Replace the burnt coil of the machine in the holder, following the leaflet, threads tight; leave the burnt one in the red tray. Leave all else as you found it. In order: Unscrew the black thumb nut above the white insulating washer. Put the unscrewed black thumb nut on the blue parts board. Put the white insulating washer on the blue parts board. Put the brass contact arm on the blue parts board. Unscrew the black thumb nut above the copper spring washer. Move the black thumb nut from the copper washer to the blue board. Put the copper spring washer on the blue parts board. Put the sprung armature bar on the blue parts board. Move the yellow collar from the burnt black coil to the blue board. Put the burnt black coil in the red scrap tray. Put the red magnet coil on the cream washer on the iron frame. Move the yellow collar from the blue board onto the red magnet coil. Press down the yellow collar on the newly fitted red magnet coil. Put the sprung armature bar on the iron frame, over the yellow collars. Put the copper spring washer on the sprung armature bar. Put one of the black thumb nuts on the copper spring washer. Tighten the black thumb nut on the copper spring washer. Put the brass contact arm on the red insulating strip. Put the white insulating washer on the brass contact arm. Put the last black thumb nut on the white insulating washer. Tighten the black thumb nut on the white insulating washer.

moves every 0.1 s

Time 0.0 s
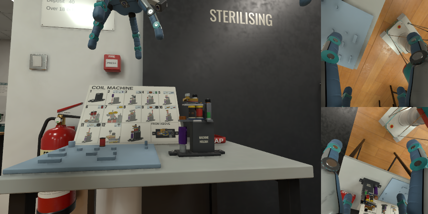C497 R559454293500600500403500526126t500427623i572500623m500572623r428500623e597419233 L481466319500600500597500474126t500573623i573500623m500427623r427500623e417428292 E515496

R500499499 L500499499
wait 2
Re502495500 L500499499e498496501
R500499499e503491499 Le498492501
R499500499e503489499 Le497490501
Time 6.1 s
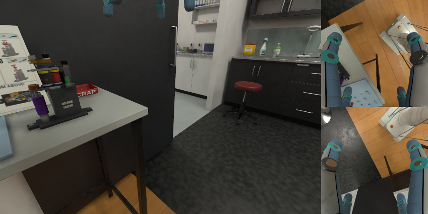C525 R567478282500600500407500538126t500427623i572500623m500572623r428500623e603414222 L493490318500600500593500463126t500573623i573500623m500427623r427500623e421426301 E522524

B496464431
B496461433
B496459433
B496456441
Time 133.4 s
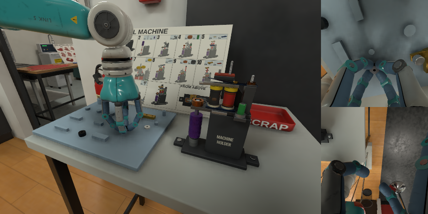C525 R590495277500600500542500409027t500480611i594500610m500520611r406500610e625436214 L477551325500600500491500600010t500511622i512500622m500488622r488500622e407485317 E522524

L500500499t500495498i493501497m500508496r507501497
L500502499i494501497r507501497
L500503499i494501497r506501497
L500503500i494501497m500507496r506501497
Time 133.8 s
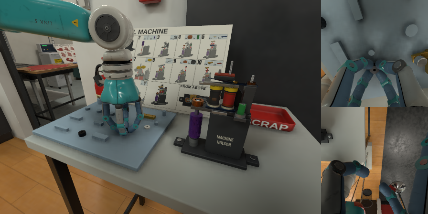C525 R590495277500600500542500409027t500480611i594500610m500520611r406500610e625436214 L478552325500600500491500600010t500511623i512500622m500488622r488500622e408486317 E522524

L499503500t500495497i494501497r506501497
L500498499t500496498i494501497r506501497
hold
Li494501497r506501497
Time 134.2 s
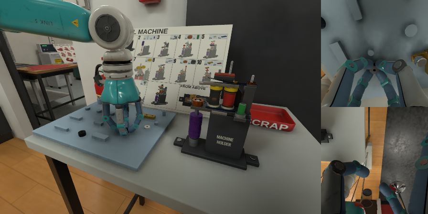C525 R590495277500600500542500409027t500480611i594500610m500520611r406500610e625436214 L478552325500600500491500600011t500512623i512500622m500487622r488500622e408486317 E522524

L499499499m500507497r506501498
Li494501497r506501497
Li494501497r506501497
Lt500497498i497500498m500505498r504500498
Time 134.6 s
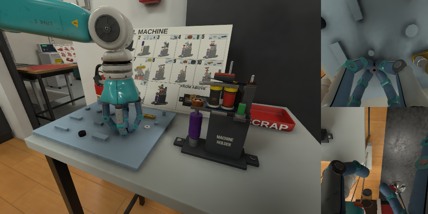C525 R590495277500600500542500409027t500480611i594500610m500520611r406500610e625436214 L478552325500600500491500600011t500512622i512500622m500487622r488500622e408486317 E522524

Lt500499500i499500500m500501500r501500500
Lt500501500i501500500m500499500r499500500
Lt500503500i502500500m500498500r497500500
Lt500504500i504500500m500497499r496500500
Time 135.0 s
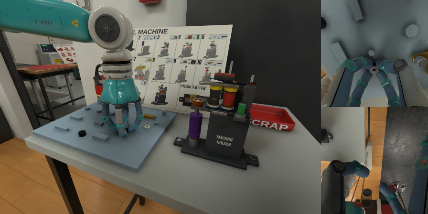C525 R590495277500600500542500409027t500480611i594500610m500520611r406500610e625436214 L477552325500600500491500600014t500513623i513500622m500486623r486500623e408486317 E522524

Lt500504500i504500500m500496499r496500500
Li503500500m500498500
Lt500503500
hold
Lt500501500
L500496499
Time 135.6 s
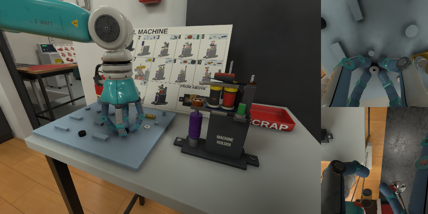C525 R590495277500600500542500409027t500480611i594500610m500520611r406500610e625436214 L477552325500600500491500600021t500518622i517500622m500483622r483500623e408486317 E522524

L500490499
L500486500t500501500i501500500m500499500r499500500
L499486500
L500489499t500501501i502500501m500498501
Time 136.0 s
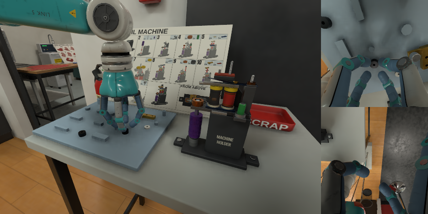C525 R590495277500600500542500409027t500480611i594500610m500520611r406500610e625436214 L477547325500600500491500600022t500518622i518500622m500483622r482500623e407484317 E522524

L500493499
hold
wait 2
Lt500502500i502500501m500498500r497500501
Lt500512504i516500503m500488504r483500505
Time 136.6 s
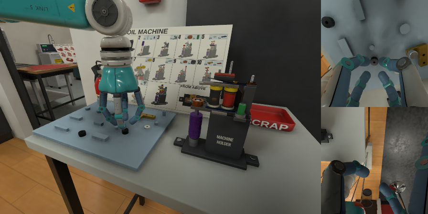C525 R590495277500600500542500409027t500480611i594500610m500520611r406500610e625436214 L477546325500600500491500600025t500519623i519500623m500481623r481500623e407483317 E522524

Lt500530505i543500503m500469505r458500504
Lt500542502i562500493m500455501r441500495
Lt500539497i555500487m500458496r440500482
Lt500527495i540500482
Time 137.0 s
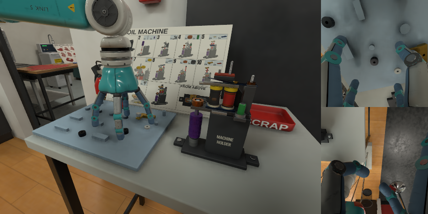C525 R590495277500600500542500409027t500480611i594500610m500520611r406500610e625436214 L477546325500600500491500600092t500554628i566500626m500447628r436500626e407483317 E522524

Lt500513496m500486496r479500487
Li511500492r490500492
Li505500496
L500494499500503499500t500494500m500507500r498500498
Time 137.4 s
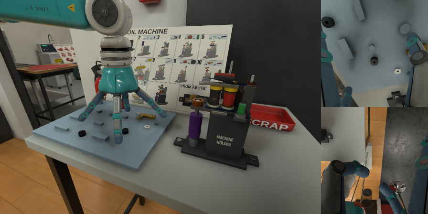C525 R590495277500600500542500409027t500480611i594500610m500520611r406500610e625436214 L477546325500600500491500600126t500572623i595500610m500427623r405500609e407483317 E522524

L501481499500510499500t500488500m500512500
L501470499501517500500t500489500m500511500
L503466499501522500500t500491499m500510499
L505466498500526500500t500494499m500510499
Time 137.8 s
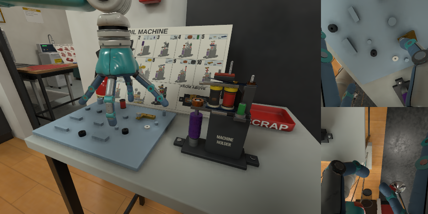C525 R590495277500600500542500409027t500480611i594500610m500520611r406500610e625437214 L478536325500600500514500599106t500560624i595500609m500440624r404500608e407478317 E522524

L507467497500530500500t500495500m500511500
L510468496500532500500t500495500m500512500
L513469495500534500500t500493500m500512498
L516470495500535500500t500492500m500512495
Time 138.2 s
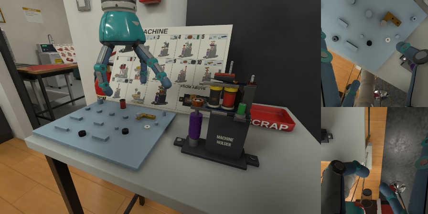C525 R590495277500600500542500409027t500480611i594500610m500520611r406500610e625436214 L483522323500600500558500581085t500553623i595500609m500454623r404500608e411472318 E522524

L518473494500535500500t500492500m500512491
L521475493500535499500t500492500m500513490
L524478491500535499500t500493498m500512493
L526481491500533500500t500492494m500511496
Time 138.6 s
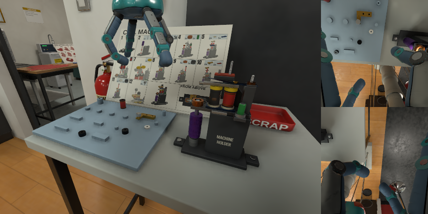C525 R590495277500600500542500409027t500480611i594500610m500520611r406500610e625436214 L492511320500600500592500540059t500543623i595500609m500470613r404500608e421468320 E522524

L527485490500530500500t500490491m500510499
L529488490501527500500t500488490m500506499
L530490490501522499500t500489493m500505499
L530493490500517499500t500492497m500505500
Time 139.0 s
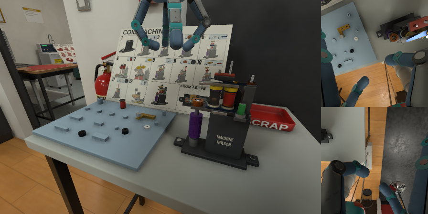C525 R590495277500600500542500409027t500480611i594500610m500520611r406500610e625436214 L505506317500600500600500501037t500529612i595500609m500479611r404500608e435466321 E522524

L530495489500510500500t500494499m500505500
L530498489t500495500
L531500489t500495500
L531502489t500494500
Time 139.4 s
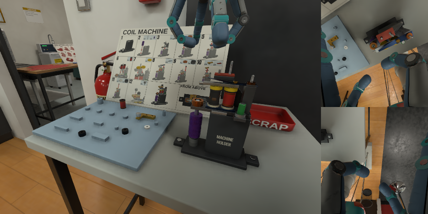C525 R590495277500600500542500409027t500480611i594500610m500520611r406500610e625436214 L518506312500600500600500492025t500522611i595500609m500483611r404500608e449465319 E522524

L530504490
L530507490t500500499m500502499
L529510490t500498498i499500501m500505497r502500502
L525512491t500498500i501500499m500499500r499500500
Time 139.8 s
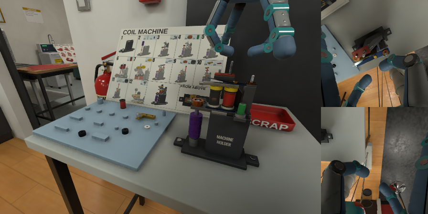C525 R590495277500600500542500409027t500480611i594500610m500520611r406500610e625436214 L530508309500600500600500492021t500519611i595500609m500484611r404500608e462466315 E522524

L515514494m500498501
L507513496
L502506498
hold
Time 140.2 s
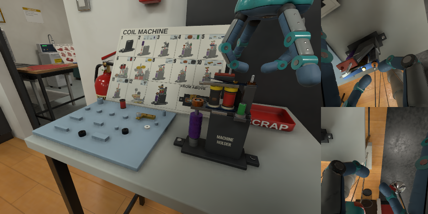C525 R590495277500600500542500409027t500480611i594500610m500520611r406500610e625436214 L536514307500600500600500492019t500517611i595500610m500483611r403500608e466469314 E522524

L500499499
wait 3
L499499499
L499501499
L499503499
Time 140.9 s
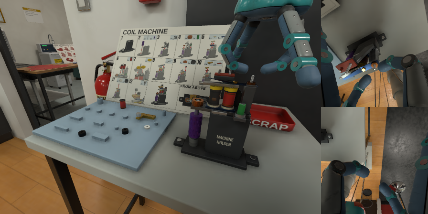C525 R590495277500600500542500409027t500480611i594500610m500520611r406500610e625436214 L536515307500600500600500492020t500516611i595500610m500483611r403500608e466469314 E522524

L500504499
L500504499
L500504499
L499504499
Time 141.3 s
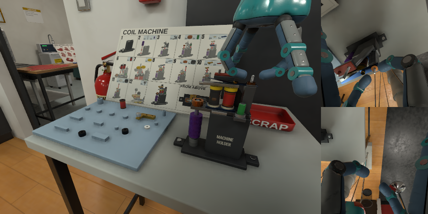C525 R590495277500600500542500409027t500480611i594500610m500520611r406500610e625437214 L537517307500600500600500492020t500516611i595500610m500483611r403500608e466471314 E522524

L499504499
L500503499
hold
hold
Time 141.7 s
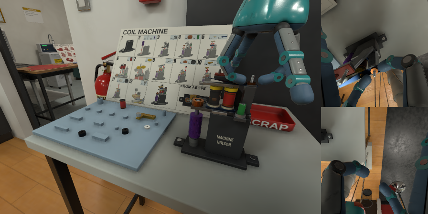C525 R590495277500600500542500409027t500480611i594500610m500520611r406500610e625436214 L537519307500600500600500492020t500516611i595500610m500483611r403500608e466471314 E522524

hold
Lt500498500m500502500
Lt500495500m500505500
hold
Lt500495500m500505500
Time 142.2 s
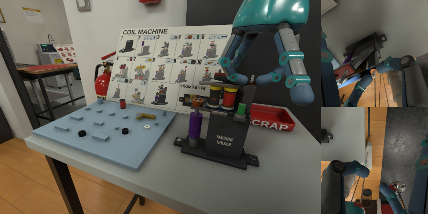C525 R590495277500600500542500409027t500480611i594500610m500520611r406500610e625436214 L537519307500600500600500492014t500513611i595500610m500486611r403500608e466471314 E522524

Lt500496500m500505500
Lt500498499i501500499m500503498r501500501
Lt500497497i499500501m500506496r503500503
Li498500502r504500504
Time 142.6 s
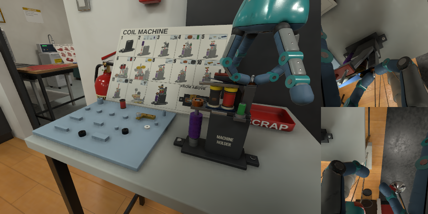C525 R590495277500600500542500409027t500480611i594500610m500520611r406500610e625436214 L537519307500600500600500492006t500510611i595500610m500490611r404500609e466471314 E522524

Lt500496498i497500502r504500504
Lt500496498i496500503m500506497r504500503
Lt500495497i496500503m500507496r504500503
Li495500504m500508495r503500503
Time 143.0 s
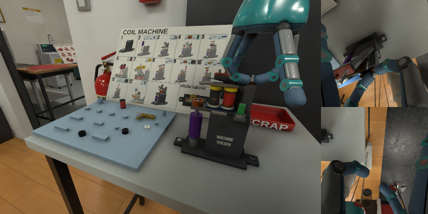C525 R590495277500600500542500409027t500480611i594500610m500520611r406500610e625436214 L537519307500600500600500492006t500509611i591500613m500490611r411500614e466471314 E522524

Lt500494496i494500504m500509494r502500501
hold
Lt500493495i496500503m500511493r503500502
Li495500503r506500503
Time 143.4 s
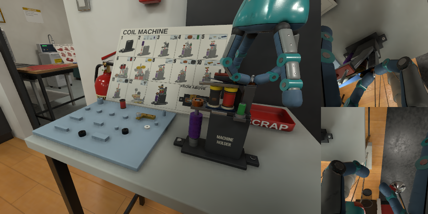C525 R590495277500600500542500409027t500480611i594500610m500520611r406500610e625436214 L537519307500600500600500492006t500509611i585500617m500490611r413500616e466471314 E522524

L499500499
Li498500501r505500503
Li498500501r506500503
hold
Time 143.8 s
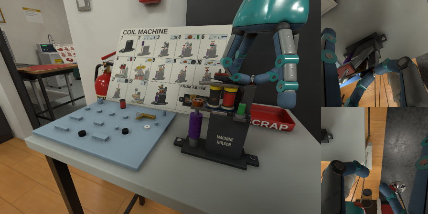C525 R590495277500600500542500409027t500480611i594500610m500520611r406500610e625437214 L537519307500600500600500492006t500509611i581500620m500490611r421500620e466471314 E522524

hold
L499489499
L497478500i498500501r501500501
L489475504
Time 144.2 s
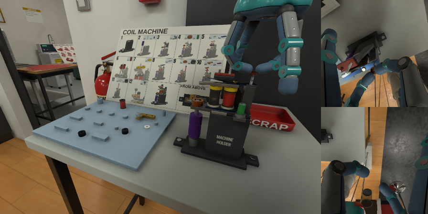C525 R590495277500600500542500409027t500480611i594500610m500520611r406500610e625437214 L535513307500600500600500492006t500510611i579500620m500490611r424500622e465469314 E522524

L477479510
L466486515
L457494519t500494495i499500500m500509493r500500499
L451501521
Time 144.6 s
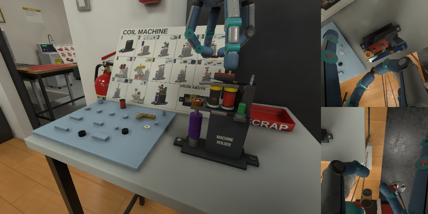C525 R590495277500600500542500409027t500480611i594500610m500520611r406500610e625437214 L522509313500600500600500492006t500510611i578500621m500490611r424500622e452467319 E522524

L448507522
L449513522i498500501m500508494
L451517522
L452522521500500500500
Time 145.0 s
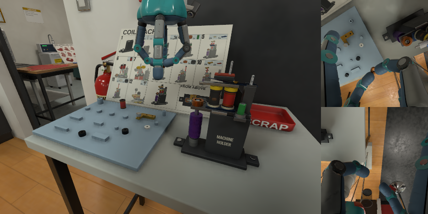C525 R590495277500600500542500409027t500480611i594500610m500520611r406500610e625437214 L497516324500600500600500492006t500510611i576500622m500490611r424500621e429470321 E522524

L454527519
L458534517m500509493r501500501
L465538515
L473541512
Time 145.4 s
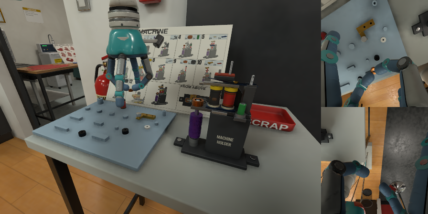C525 R590495277500600500542500409027t500480611i594500610m500520611r406500610e625437214 L480532331500600500600500492006t500510611i576500622m500490611r424500622e411478318 E522524

L481541508
L489537504
L494532501e497512498
L498523500
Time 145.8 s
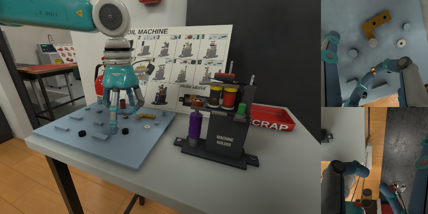C525 R590495277500600500542500409027t500480611i594500610m500520611r406500610e625437214 L476548333500600500600500492006t500510611i576500622m500490611r425500622e407485317 E522524

L500516499
L500509499
hold
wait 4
L500498500
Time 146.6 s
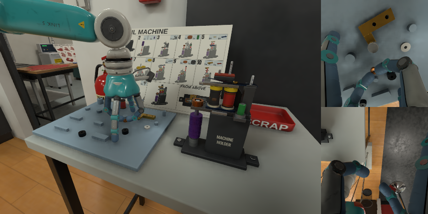C525 R590495277500600500542500409027t500480611i594500610m500520611r406500610e625437214 L476551333500600500600500492006t500510611i576500622m500490611r425500622e407487316 E522524

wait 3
Lt500495496m500508494
L500499498t500496497m500506496
L500501498t500497498i501500499m500505497r499500499
L500503499i503500498m500504497r497500498
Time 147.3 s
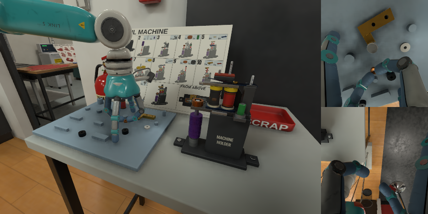C525 R590495277500600500542500409027t500480611i594500610m500520611r406500610e625437214 L476552333500600500600500492006t500510611i576500622m500490611r425500622e407487316 E522524

L500503499t500498498i505500498r495500497
L500503499i506500497m500503498r493500497
L500504499i506500497r493500497
L499504499t500498499i505500497r494500497
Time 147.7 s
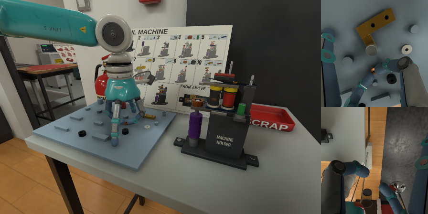C525 R590495277500600500542500409027t500480611i594500610m500520611r406500610e625437214 L476554333500600501600500492006t500510611i582500619m500490611r417500618e408488317 E522524

L499505500i505500497m500502498r496500498
L499498500r497500498
Li503500498r498500498
hold
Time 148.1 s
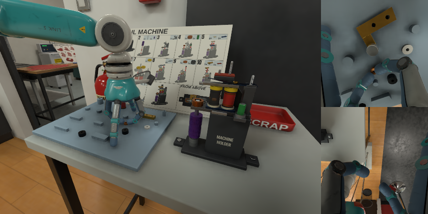C525 R590495277500600500542500409027t500480611i594500610m500520611r406500610e625437214 L476554333500600500600500492006t500510611i587500616m500490611r414500616e407488316 E522524

Lr498500499
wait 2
L500499499t500499499m500501499r501500500
L500500499t500501500m500501500
Lt500502500m500498500
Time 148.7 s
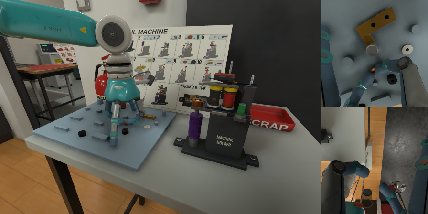C525 R590495277500600500542500409027t500480611i594500610m500520611r406500610e625437214 L476554333500600500600500492006t500510611i587500615m500490611r413500615e408488316 E522524

Lt500503500m500497500
L500492500t500504500m500495500
L500483499t500505500i502500499m500495500r497500498
L502473498t500504500i505500496r495500497
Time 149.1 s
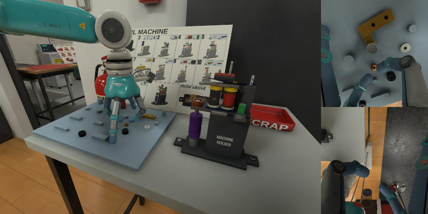C525 R590495277500600500542500409027t500480611i594500610m500520611r406500610e625437214 L476552333500600500600500492013t500513611i588500615m500487611r413500615e407487316 E522524

L506466497i506500495r493500495
L514459493i506500495
L522454489m500499500r496500497
L531454485500504500500i503500498
